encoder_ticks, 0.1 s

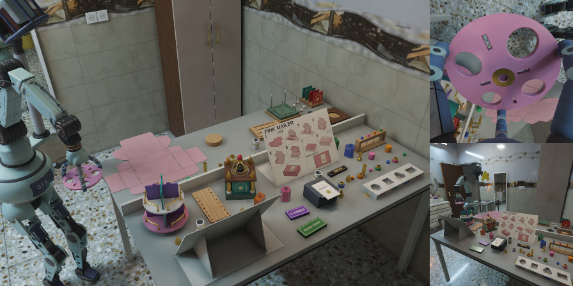R joints 12 19 98 1 58 -145, 475 -96 278, -1 0 -100, -68 73 1, 142, tips 0 -82 146, 75 43 143, -74 43 143. Torso joints 308. Base. Camera 1506 -1020 1271, -34 76 -56, 92 38 -4
2180,2265,3163,2062,2711,398,142,0,-82,146,75,43,143,-74,43,143,308,0,0,2048

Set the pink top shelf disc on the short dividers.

2180,2267,3161,2062,2713,398,139,2,-66,150,56,30,150,-59,34,149,308,56,-14,2051
